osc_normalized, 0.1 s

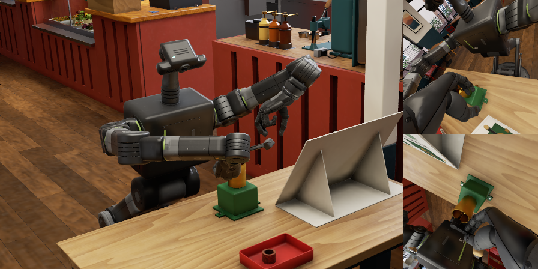R 413 -25 1033, -96 29 2, 0 6 -100, 2, tips 15 37 124, 24 55 125, 6 54 125, -10 43 56, -22 42 51. L 423 161 1074, 0 0 -100, 67 75 0, 34, tips 15 -22 124, 24 -71 126, 6 -71 125, -10 -40 66, -21 -39 60. Base. Camera 1904 -1037 1736, -80 50 -33, 55 84 -6

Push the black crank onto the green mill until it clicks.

[0.002, 0.003, -0.002, 0.000, 0.000, 0.000, 0.91, 0.000, 0.000, 0.000, 0.000, 0.007, 0.000, 0.000, 0.000, 0.000, 0.000, 0.000, 0.000, 0.000, 0.000, 0.000, 0.000, 0.000, 0.000, 0.000, 0.000, 0.000, 0.29, 0.000, 0.000, 0.000, 0.000, 0.000, 0.000, 0.000, 0.000, 0.000, 0.000, 0.000, 0.000, 0.000, 0.000, 0.000, 0.000, 0.000, 0.000]
